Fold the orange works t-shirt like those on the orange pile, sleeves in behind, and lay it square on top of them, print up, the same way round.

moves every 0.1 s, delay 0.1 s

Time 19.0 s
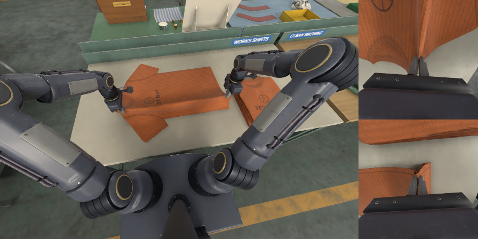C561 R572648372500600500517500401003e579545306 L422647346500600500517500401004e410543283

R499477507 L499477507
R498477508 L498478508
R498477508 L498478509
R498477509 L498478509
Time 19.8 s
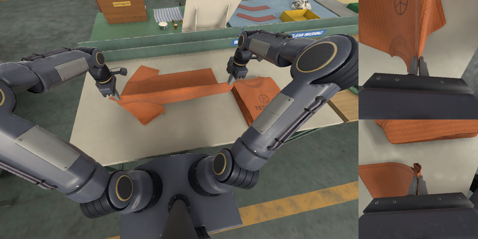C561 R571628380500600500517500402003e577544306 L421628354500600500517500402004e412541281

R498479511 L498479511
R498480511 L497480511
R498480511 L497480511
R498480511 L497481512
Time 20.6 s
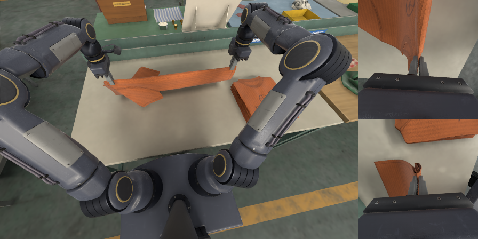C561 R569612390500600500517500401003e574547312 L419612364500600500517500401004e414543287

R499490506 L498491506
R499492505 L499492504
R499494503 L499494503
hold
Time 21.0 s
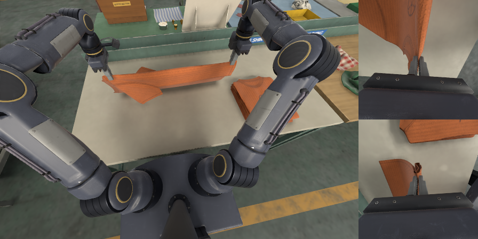C561 R569608393500600500516500401003e573548315 L419608367499600500517500402004e415544289

R500499500
hold
hold
hold
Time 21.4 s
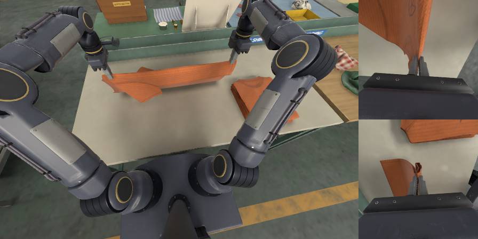C561 R568608393500600500517500401003e573548315 L419608368499600500517500402004e415544289

hold
hold
hold
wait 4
R500500498 L500501498
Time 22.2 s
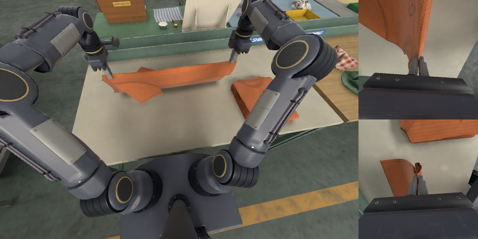C561 R568608393500600500517500401003e573548315 L419608368499600500517500402004e415544289

R500502497 L500503497
R501504496 L500504496
R501506495 L500506495
R501508494 L500507494
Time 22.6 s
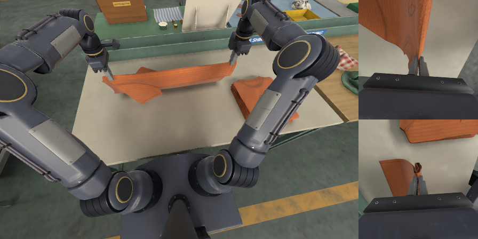C561 R569610392500600500517500401003e573548314 L419610366499600500517500401004e414544288

R501509493 L501509493
R502509492500499500500 L501510492
R502510491 L501511491500500499500
R502512489501500500500 L501512489501500499500
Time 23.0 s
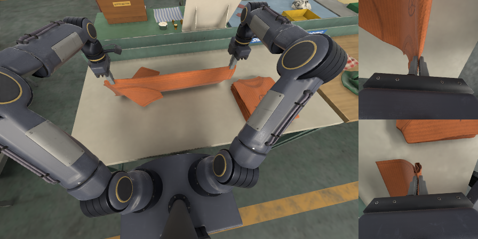C561 R569615389500600500517500402003e575547312 L419615364500600500517500402004e413543286

R502513488502500500500 L501513488502500500500
R502512487503500500500 L502512487502500501500
R502513487503500500500 L502512487502500501500
R502512487503500501500 L502512486503500501500
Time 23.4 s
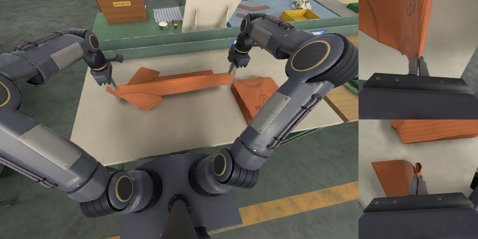C561 R570621384500600503517503402003e576544306 L420621359499600503517503402004e412541282

R503512486503500501500 L502512485503500500500
R503512485503500500500 L502512485503500500500
R502511485503500500500 L502512485503500501500
R502511485503500501500 L502511485503500501500
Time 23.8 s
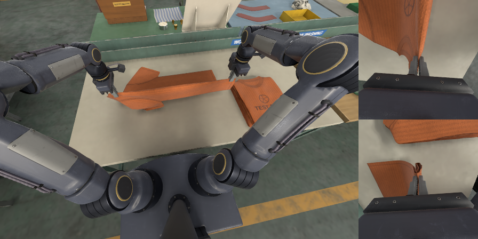C561 R571627379499600508517508402003e578541300 L421626353499600508517508402004e412539276

R503511485503500501500 L502511485503500500500
R503511484503500500500 L502511485503500500500
R503511484503500500500 L502512484503500501500
R503510485503500500500 L502511484503500501500
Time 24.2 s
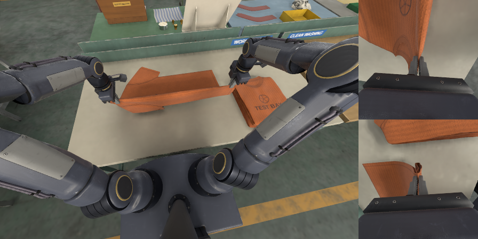C561 R572632372498599512517512402003e579539295 L422632346498599512517512402004e412537271

R503511485503500501500 L503511484503500501500
R503511485503500501500 L502511484503500501500
R502511485503500500500 L502511485503500500500
R502511485503500500500 L502511486503500500500
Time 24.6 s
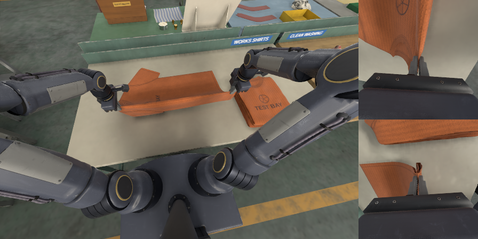C561 R573637366497599516517517403003e579537290 L423637340497599517517517403004e413535267

R503512485504500501500 L502512486503500501500
R503511486504500501500 L503511486504500501500
R503511486504500500500 L503511485504500501500
R502512485503500500500 L502512485503500501500
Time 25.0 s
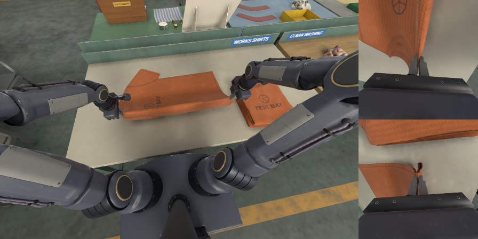C561 R574643360496598522517522404003e579536286 L425642334496598522517522404004e413534264

R502511486503500501500 L502512486503500500500
R503512486504500501500 L502512485504500500500
R503511485504500500500 L501511485504500501500
R502511485504500500500 L502511485504500501500
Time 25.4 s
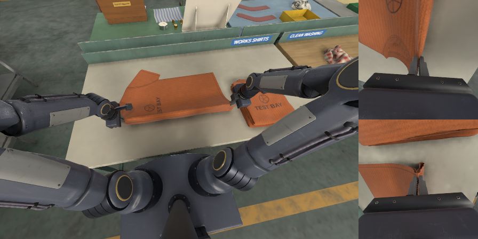C561 R575648354495596527517527405003e579535284 L425648328496596527517527405004e414534262

R502511486504500501500 L502512485503500501500
R503511485504500501500 L502512485503500501500
R503511486503500500500 L502511486504500501500
R503511485503500500500 L502511485504500501500
